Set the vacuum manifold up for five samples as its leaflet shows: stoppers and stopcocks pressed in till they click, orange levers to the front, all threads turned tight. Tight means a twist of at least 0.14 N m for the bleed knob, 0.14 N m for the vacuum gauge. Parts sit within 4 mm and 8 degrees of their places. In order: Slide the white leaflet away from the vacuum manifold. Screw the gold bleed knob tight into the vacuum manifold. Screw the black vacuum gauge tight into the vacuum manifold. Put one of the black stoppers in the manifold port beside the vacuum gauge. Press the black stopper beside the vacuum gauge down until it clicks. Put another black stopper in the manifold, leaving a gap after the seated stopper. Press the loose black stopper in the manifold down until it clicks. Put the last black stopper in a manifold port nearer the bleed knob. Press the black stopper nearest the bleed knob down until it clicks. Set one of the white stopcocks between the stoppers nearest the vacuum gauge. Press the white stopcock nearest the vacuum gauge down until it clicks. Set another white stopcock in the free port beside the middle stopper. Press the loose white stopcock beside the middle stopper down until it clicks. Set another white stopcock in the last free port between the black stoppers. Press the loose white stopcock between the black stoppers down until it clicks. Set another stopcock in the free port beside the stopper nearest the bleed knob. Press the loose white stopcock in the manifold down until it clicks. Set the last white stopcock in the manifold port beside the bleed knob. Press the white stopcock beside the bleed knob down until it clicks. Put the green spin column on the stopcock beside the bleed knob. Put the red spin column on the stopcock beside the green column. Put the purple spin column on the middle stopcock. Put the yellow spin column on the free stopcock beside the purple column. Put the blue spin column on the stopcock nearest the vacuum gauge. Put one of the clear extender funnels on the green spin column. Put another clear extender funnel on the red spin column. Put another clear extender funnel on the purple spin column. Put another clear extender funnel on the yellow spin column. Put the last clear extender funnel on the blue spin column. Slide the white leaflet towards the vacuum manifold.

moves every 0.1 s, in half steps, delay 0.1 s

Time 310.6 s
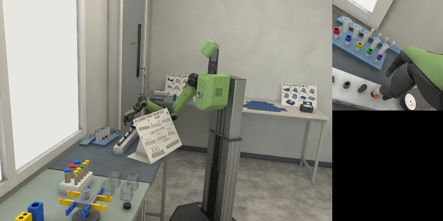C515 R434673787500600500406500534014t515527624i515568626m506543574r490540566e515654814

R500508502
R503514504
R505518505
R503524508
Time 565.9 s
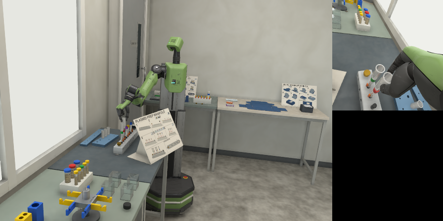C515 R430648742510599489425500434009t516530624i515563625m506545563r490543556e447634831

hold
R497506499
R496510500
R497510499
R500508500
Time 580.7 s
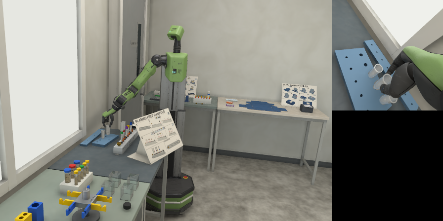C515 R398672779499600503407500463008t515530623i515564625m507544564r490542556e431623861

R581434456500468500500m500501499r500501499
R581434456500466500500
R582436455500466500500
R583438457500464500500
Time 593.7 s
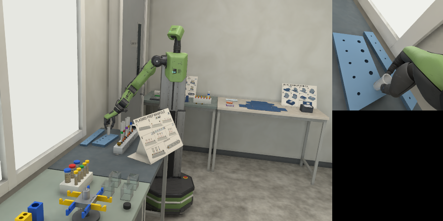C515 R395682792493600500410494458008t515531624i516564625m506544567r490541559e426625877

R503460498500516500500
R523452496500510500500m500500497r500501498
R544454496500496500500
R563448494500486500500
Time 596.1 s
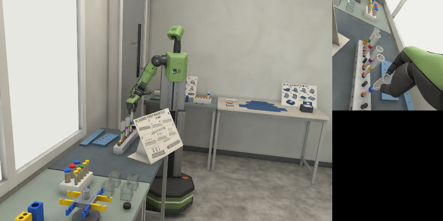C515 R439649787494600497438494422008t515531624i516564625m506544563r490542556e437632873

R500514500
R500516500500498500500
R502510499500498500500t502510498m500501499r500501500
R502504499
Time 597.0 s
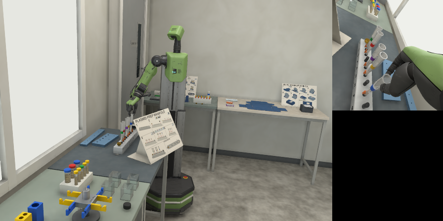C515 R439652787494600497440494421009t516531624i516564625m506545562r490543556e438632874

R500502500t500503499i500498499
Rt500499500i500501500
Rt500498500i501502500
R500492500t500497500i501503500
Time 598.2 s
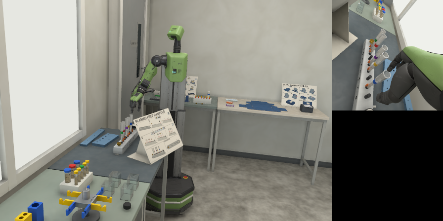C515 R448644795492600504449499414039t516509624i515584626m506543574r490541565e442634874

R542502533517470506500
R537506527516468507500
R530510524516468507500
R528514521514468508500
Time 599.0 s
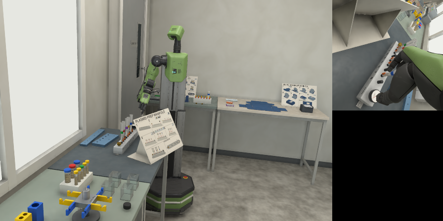C515 R460649806475595516493515401039t516509624i515584626m506543574r490540566e454640879

R516528512508468509500
R516530512508468509500
R515530510508466509500
R512534509506466510500
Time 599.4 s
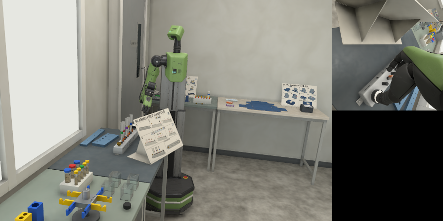C515 R462656808465592515516521404039t516509624i515584626m506543574r490540566e458642884

R511536507506468510500
R509540508506468510500
R508546507503468510500
R508558507502470508500
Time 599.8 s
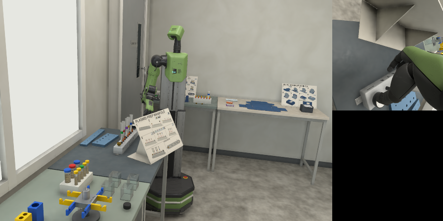C515 R464664809455589508537527411039t516509624i515584626m506543574r490540566e461643890

R506562506502474508500
R504540502
R503516501500496500500
hold
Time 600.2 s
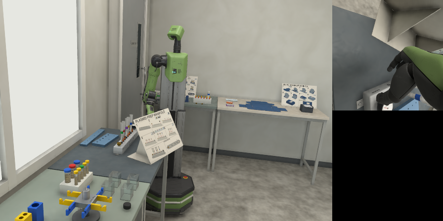C515 R464673810451587504547530417039t516509624i515584626m506543574r490540566e463643895

R500500500500500500500
R500498500 B500500501
B498500507
B496500519
B493500532
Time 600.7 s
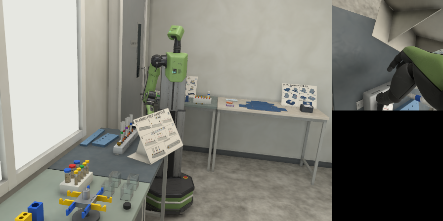C515 R466673809451587503548530417039t516509624i515584626m506543574r490540566e463643894

B490500544
R503500501 B487499555
B486499562
B485499567
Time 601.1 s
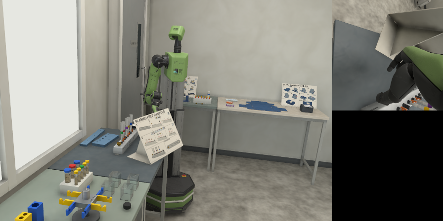C515 R482673807452587496560529426039t516509624i515584626m506543574r490540566e466643890

B484499570
R502500499500498500500 B484499573
B485499571
B486499568
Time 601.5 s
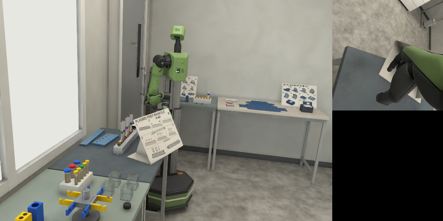C515 R503673809454587485575530441039t516509624i515584626m506543574r490540566e471643886

B487499562
B489499553
R498500500 B492499541
B495499529
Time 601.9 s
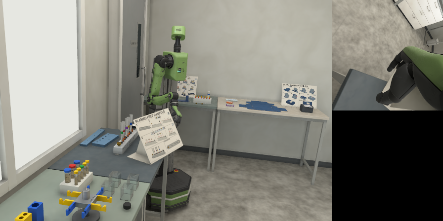C515 R521673813457587477584530454039t516509624i515584626m506543574r490540566e475643884

B498499516
R498500498500502500500
hold
R500500500
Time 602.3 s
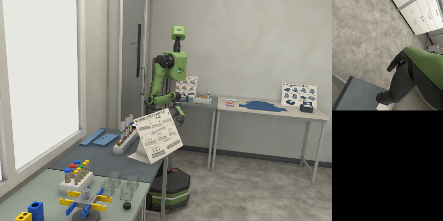C515 R524673814457587476585530457039t516509624i515584626m506543574r490540566e475643884

hold
hold
hold
hold
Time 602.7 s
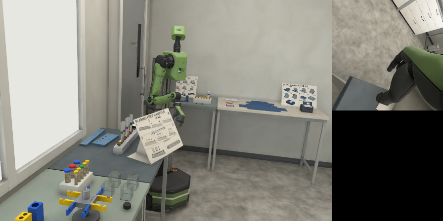C515 R524673814458587476585530457039t516509624i515584626m506543574r490540566e475643883

hold
R514502477500504500500t500495500i500506500
R527504454502506500500t500490500i500510500
R539510431502508500500t499491500
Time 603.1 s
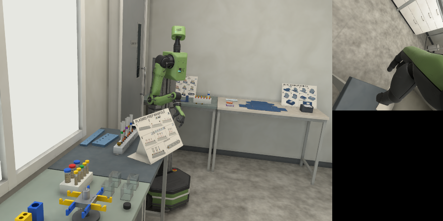C515 R526673811457587477585529456043t516507624i515587626m506543574r490540566e479643879

R542516421500506500500
R536520414498506500500
R528526416500508500500
R518534419500512500500
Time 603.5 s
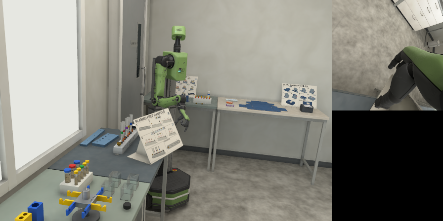C515 R534677794456587480582530452054t515499624i515594626m506543574r490540566e489641865

R506540422498514498500
R491538431498516500500
R480532440498518500500
R473522454498518500500
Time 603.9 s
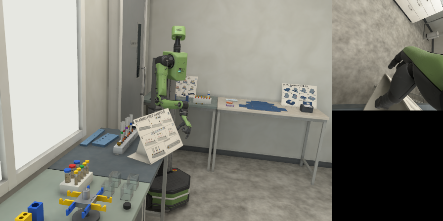C515 R534685778454588485576530443054t515499624i515594626m506543574r490540566e493637854

R470514466498518500500
R472506478498516500500
R476502492500512500500
R477498506500508500500
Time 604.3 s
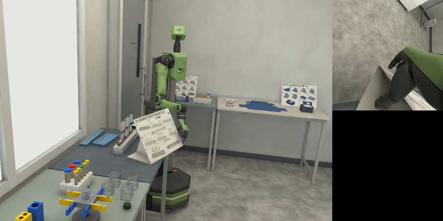C515 R528688772453588490569530434054t515499624i515594626m506543574r490540566e491635850

R479498517500506500500
R476500522500506500500
R474500524500506500500
R470500528500508500500
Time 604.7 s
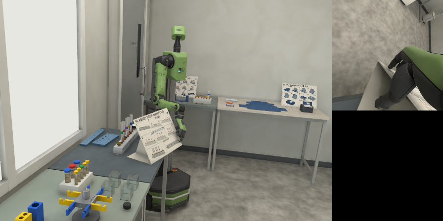C515 R523687775453588492565529430054t515499624i515594626m506543574r490540566e486637854

R468502532500510500500
R466500532500512500500m500501500
R464500531500512500500
R464500529500512500500
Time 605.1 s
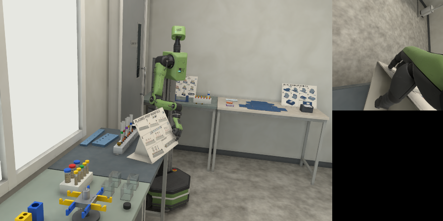C515 R516687782452588496560529426055t515499624i515594626m506544574r490540566e478638859

R462500527500514500500
R462500527502514500500i500499500m500499500
R464500525502514500500
R466500524500514500500
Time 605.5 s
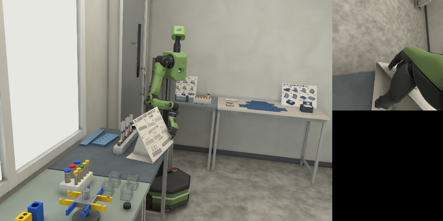C515 R508687788452588501552529420055t515499624i515595625m506544574r490540566e470638863

R468500520500514500500i500498500
R473500516500514500500
R481500513502510500500
R497498508502500500500
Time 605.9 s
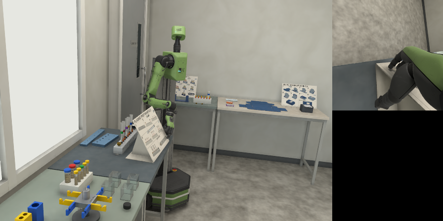C515 R502687792453588505544529415054t515499624i515594625m506543574r490540566e465637865

R510496503500492500500
R512498501
Ri500501500
hold
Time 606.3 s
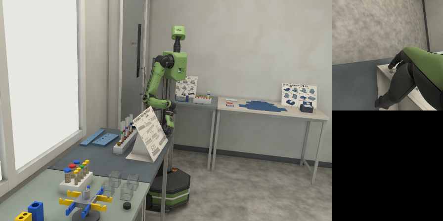C515 R503687793452588504547529416054t515499624i515593625m506543574r490540566e466637865

hold
R515490513500488500500
R528478528500478500500
R533464542500474500500
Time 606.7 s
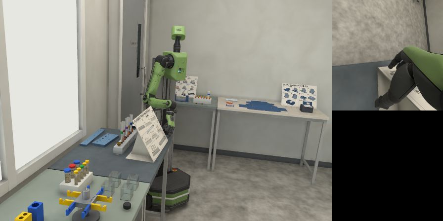C515 R506685796452588500553529420054t515499624i515594625m506543574r490540566e466638867

R532452550500474500500
R530444552502478500500
R525440548502480500500
R521444538500486500500
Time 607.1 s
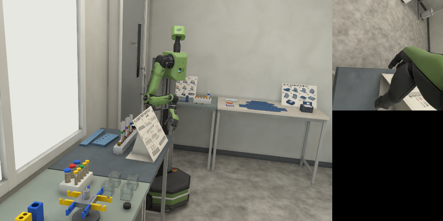C515 R513673806453588492566529431054t515499624i515594625m506543574r490540566e467640873

R514454527500490500500
R507472515
hold
R502500500
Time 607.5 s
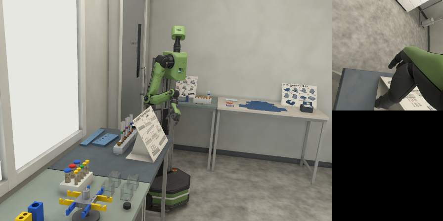C515 R515667809453588489569529434054t515499624i515594625m506543574r490540566e468640874

hold
hold
hold
R500500500
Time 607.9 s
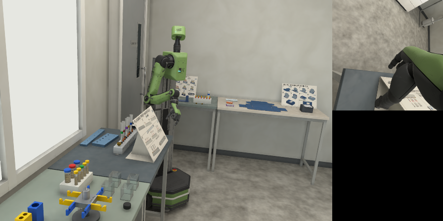C515 R515667809453588490569529434054t515499624i515594625m506543574r490540566e469640874

hold
hold
hold
hold
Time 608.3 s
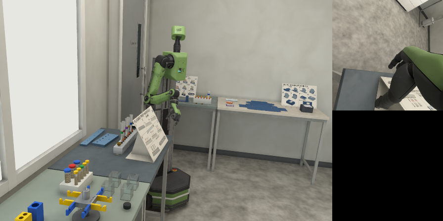C515 R515667809453588490569529434054t515499624i515594625m506543574r490540566e469640874

done
